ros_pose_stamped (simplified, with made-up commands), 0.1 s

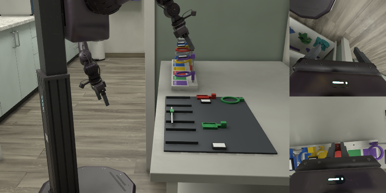R 568 -107 979, 42 -27 -87, -55 -84 0, 17. L 221 269 637, 30 0 -96, 0 100 0, 110. Base. Camera -431 -1476 1305, 44 83 -33, 88 -47 -1
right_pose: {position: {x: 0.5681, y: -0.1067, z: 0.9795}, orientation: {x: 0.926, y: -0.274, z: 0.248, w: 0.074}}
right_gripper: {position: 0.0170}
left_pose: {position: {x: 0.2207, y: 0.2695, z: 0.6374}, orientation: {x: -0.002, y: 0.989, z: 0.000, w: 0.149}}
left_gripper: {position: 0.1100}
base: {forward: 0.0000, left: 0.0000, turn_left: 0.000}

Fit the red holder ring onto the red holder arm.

right_pose: {position: {x: 0.5683, y: -0.1069, z: 0.9719}, orientation: {x: 0.926, y: -0.275, z: 0.248, w: 0.074}}
right_gripper: {position: 0.0000}
left_pose: {position: {x: 0.2206, y: 0.2693, z: 0.6374}, orientation: {x: -0.002, y: 0.989, z: 0.000, w: 0.149}}
base: {forward: 0.0000, left: -0.0001, turn_left: 0.000}
